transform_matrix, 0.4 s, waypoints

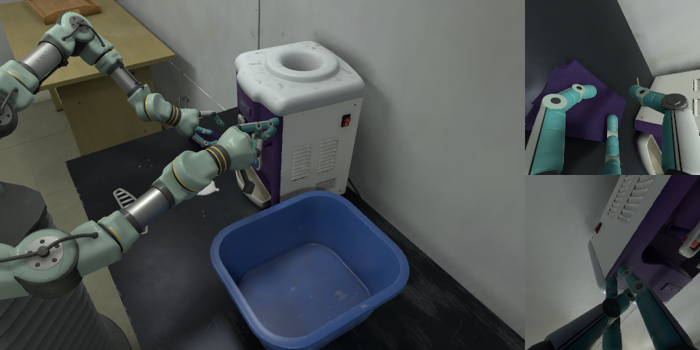R 634 391 304, 54 84 -3, -84 54 0, 27, tips 0 34 130, 11 12 155, -13 6 155. L 374 697 46, 62 49 -62, 48 38 79, 55, tips 0 36 147, 31 -18 147, -31 -18 147. Camera 783 -359 833, -17 74 -66, 97 23 0
right matrix: -0.017 -0.841 0.540 0.634 -0.026 0.540 0.841 0.391 -1.000 0.000 -0.031 0.304; gripper: 0.027; thumb: 0.000 0.034 0.130; index: 0.011 0.012 0.155; middle: -0.013 0.006 0.155
left matrix: -0.618 0.484 0.620 0.374 0.786 0.380 0.487 0.697 0.000 0.788 -0.615 0.046; gripper: 0.055; thumb: 0.000 0.036 0.147; index: 0.031 -0.018 0.147; middle: -0.031 -0.018 0.147

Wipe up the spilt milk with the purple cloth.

right matrix: -0.017 -0.841 0.541 0.634 -0.027 0.541 0.840 0.394 -0.999 0.000 -0.032 0.304; gripper: 0.037; index: 0.013 0.013 0.156; middle: -0.025 0.013 0.155
left matrix: -0.618 0.484 0.620 0.374 0.786 0.381 0.487 0.698 0.000 0.788 -0.616 0.039; gripper: 0.056
